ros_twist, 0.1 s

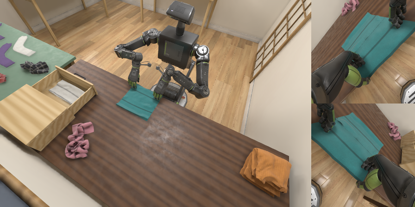R 434 -149 20, -13 -2 -99, 97 18 -13, 45, tips 15 17 124, 21 77 125, 4 77 125, -13 78 122, -27 79 109. L 437 60 21, -12 3 -99, -96 24 12, 45, tips 15 -17 125, 21 -77 125, 4 -77 125, -12 -77 122, -28 -80 109. Base. Camera 1057 329 886, -51 -24 -83, -49 87 5

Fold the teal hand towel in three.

right_twist: {linear: {x: -0.009, y: -0.011, z: 0.008}, angular: {x: 0.04, y: -0.43, z: -0.23}}
right_gripper: {position: 0.045}
right_thumb: {thumb_x: 0.000, thumb_y: 0.000, thumb_z: 0.000}
right_index: {index_x: 0.000, index_y: 0.000, index_z: 0.000}
right_middle: {middle_x: 0.000, middle_y: 0.000, middle_z: 0.000}
right_ring: {ring_x: 0.000, ring_y: 0.000, ring_z: 0.000}
right_little: {little_x: 0.000, little_y: 0.000, little_z: 0.000}
left_twist: {linear: {x: -0.024, y: -0.001, z: 0.013}, angular: {x: -0.13, y: -0.38, z: -0.23}}
left_gripper: {position: 0.045}
left_thumb: {thumb_x: 0.000, thumb_y: 0.000, thumb_z: 0.000}
left_index: {index_x: 0.000, index_y: 0.000, index_z: 0.000}
left_middle: {middle_x: 0.000, middle_y: 0.000, middle_z: 0.000}
left_ring: {ring_x: 0.000, ring_y: 0.000, ring_z: 0.000}
left_little: {little_x: 0.000, little_y: 0.000, little_z: 0.000}
cmd_vel: {linear: {x: 0.000, y: 0.000}, angular: {z: 0.00}}
